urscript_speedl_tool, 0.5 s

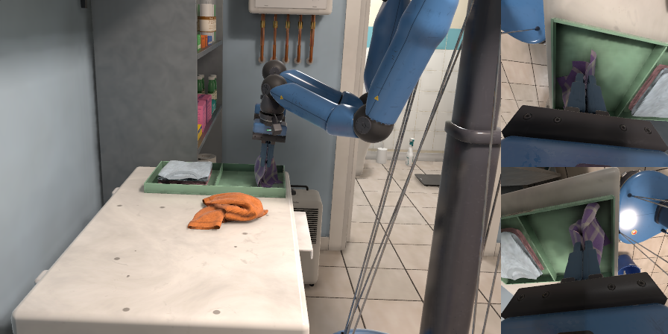R 60 387 1553, -8 99 -7, 100 7 -4, 5. L 56 415 1445, -7 99 10, -100 -8 4, 7. Base. Camera 502, 1 29 96, 100 -2 0

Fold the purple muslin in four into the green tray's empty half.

speedl(in_tool([0.004, -0.050, 0.055, -0.17, -0.01, 0.01]), a=5) # right
rq_move(237) # right
speedl(in_tool([0.003, 0.048, 0.048, 0.17, -0.01, -0.02]), a=5) # left
rq_move(237) # left
set_base([0.000, 0.000, 0.000])
